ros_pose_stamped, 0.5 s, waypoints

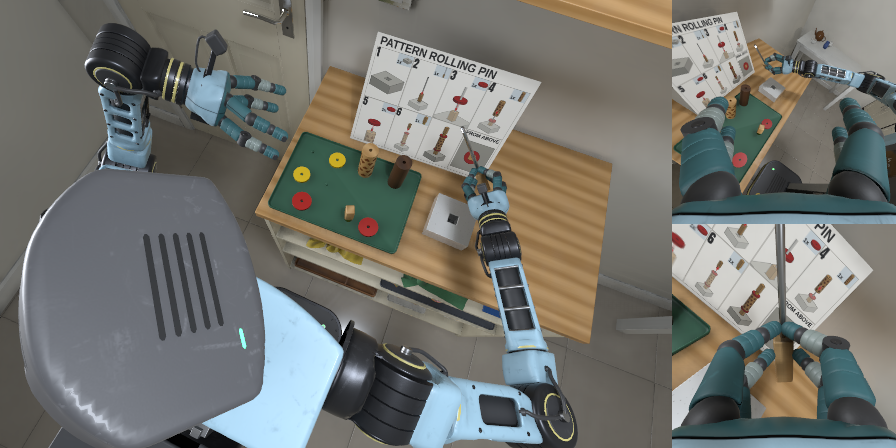R 605 -332 164, 90 29 -34, 44 -71 55, 0, tips 19 -10 132, 19 5 130, -19 17 134, -19 -18 134. L 373 84 429, 30 -84 -44, -80 -47 36, 112, tips 19 66 131, 19 -66 131, -19 -66 131, -19 66 131. Base. Camera 98 -128 894, 31 9 -95, 41 -91 4
right_pose: {position: {x: 0.6053, y: -0.3323, z: 0.1644}, orientation: {x: 0.729, y: 0.369, z: 0.570, w: 0.087}}
right_gripper: {position: 0.0000}
right_thumb: {thumb_x: 0.0186, thumb_y: -0.0098, thumb_z: 0.1317}
right_index: {index_x: 0.0186, index_y: 0.0050, index_z: 0.1297}
right_middle: {middle_x: -0.0186, middle_y: 0.0175, middle_z: 0.1341}
right_ring: {ring_x: -0.0186, ring_y: -0.0180, ring_z: 0.1340}
left_pose: {position: {x: 0.3732, y: 0.0845, z: 0.4289}, orientation: {x: 0.780, y: -0.338, z: 0.359, w: 0.385}}
left_gripper: {position: 0.1117}
left_thumb: {thumb_x: 0.0186, thumb_y: 0.0661, thumb_z: 0.1310}
left_index: {index_x: 0.0186, index_y: -0.0662, index_z: 0.1310}
left_middle: {middle_x: -0.0186, middle_y: -0.0662, middle_z: 0.1310}
left_ring: {ring_x: -0.0186, ring_y: 0.0661, ring_z: 0.1310}
base: {forward: 0.0000, left: 0.0000, turn_left: 0.000}

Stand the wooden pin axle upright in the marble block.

right_pose: {position: {x: 0.5482, y: -0.3367, z: 0.1483}, orientation: {x: 0.782, y: 0.067, z: 0.617, w: 0.053}}
right_thumb: {thumb_x: 0.0186, thumb_y: -0.0099, thumb_z: 0.1318}
right_index: {index_x: 0.0186, index_y: 0.0044, index_z: 0.1295}
right_middle: {middle_x: -0.0186, middle_y: 0.0064, middle_z: 0.1308}
right_ring: {ring_x: -0.0186, ring_y: -0.0055, ring_z: 0.1304}
left_pose: {position: {x: 0.3730, y: 0.0850, z: 0.4290}, orientation: {x: 0.779, y: -0.338, z: 0.360, w: 0.385}}
base: {forward: -0.0001, left: 0.0000, turn_left: 0.000}
